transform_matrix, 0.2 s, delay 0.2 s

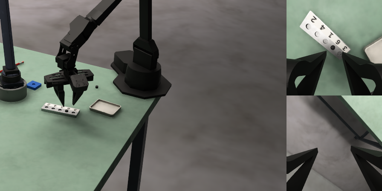R 395 -470 198, -6 -1 -100, -2 100 0, 66. L 180 140 46, -1 2 -100, -1 100 2, 31. Camera 1438 -306 838, -76 43 -49, 44 89 10
right matrix: -0.998 -0.016 -0.059 0.395 -0.015 1.000 -0.006 -0.470 0.059 -0.005 -0.998 0.198; gripper: 0.066
left matrix: -1.000 -0.009 -0.009 0.180 -0.009 1.000 0.020 0.140 0.009 0.020 -1.000 0.046; gripper: 0.031

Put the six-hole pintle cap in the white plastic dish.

left matrix: -1.000 0.003 -0.027 0.176 0.003 1.000 0.000 0.138 0.027 0.000 -1.000 0.028; gripper: 0.021
